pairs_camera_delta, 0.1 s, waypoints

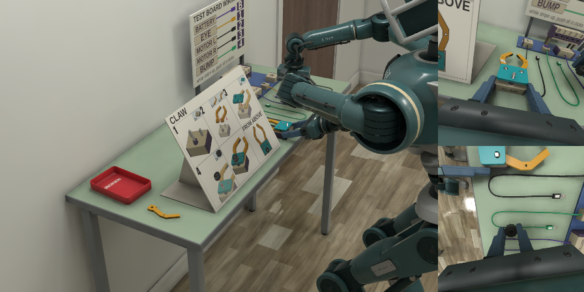R 265 -171 2122, 3 86 50, -96 -12 27, 24. L 241 -53 2012, -80 15 58, 47 -45 76, 63. Base. Camera 999, -3 -86 -50

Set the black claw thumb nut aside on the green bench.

R: position x=+3 y=+40 z=+26 rotation rx=+0.2 ry=+4.1 rz=+2.8 grip=-24 | L: position x=+0 y=+0 z=+0 rotation rx=-0.1 ry=+0.0 rz=+0.0 grip=-10 | base forward=+0 left=+0 turn_left=+0.0
